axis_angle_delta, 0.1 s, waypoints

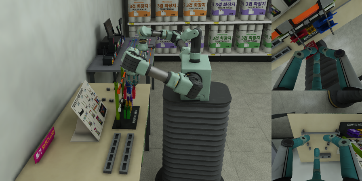R 423 -479 314, 4 5 -100, 44 90 6, 44, tips 0 -30 147, 26 15 147, -26 15 146. L 424 -61 295, 1 -22 -98, 6 -97 22, 6, tips 0 16 147, 8 -4 147, -7 -4 147. Base. Camera 118 1583 1052, 16 -89 -44, -99 -16 -3

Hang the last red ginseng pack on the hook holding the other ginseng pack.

right position: 0.0 0.1 0.0; rotation: -0.99 -0.14 -0.01 0.8; gripper: 4.4; thumb: 0.0 -0.1 -0.1; index: 0.0 0.0 0.0; middle: 0.0 0.0 0.0
left position: 0.1 0.1 0.0; rotation: -0.85 -0.53 0.00 0.6; gripper: 0.0; thumb: 0.0 0.1 0.0; index: -0.4 0.1 -0.2; middle: 0.4 0.1 -0.1
base: 0.0 0.0 0.0
